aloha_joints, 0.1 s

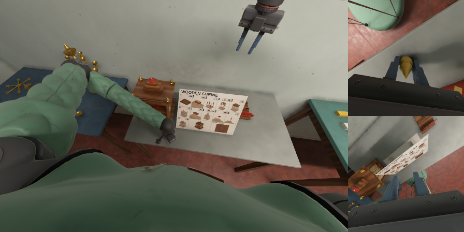R joints 111 52 -98 121 -75 91 91, 639 -196 1329, 0 0 -100, -38 -92 0, 36. L joints 72 35 -126 128 46 -66 62, 404 93 798, 0 0 -100, 70 71 -1, 31. Torso joints 846. Base. Head 9 59. Camera 131 9 1590, 51 8 -86, 16 -99 0
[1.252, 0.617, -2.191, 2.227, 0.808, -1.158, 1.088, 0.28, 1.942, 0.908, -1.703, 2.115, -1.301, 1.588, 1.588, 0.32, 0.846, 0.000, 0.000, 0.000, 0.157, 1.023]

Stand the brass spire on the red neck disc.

[1.258, 0.622, -2.185, 2.238, 0.817, -1.166, 1.095, 0.00, 1.942, 0.908, -1.703, 2.115, -1.301, 1.588, 1.588, 0.32, 0.846, 0.000, 0.000, 0.000, 0.157, 1.022]
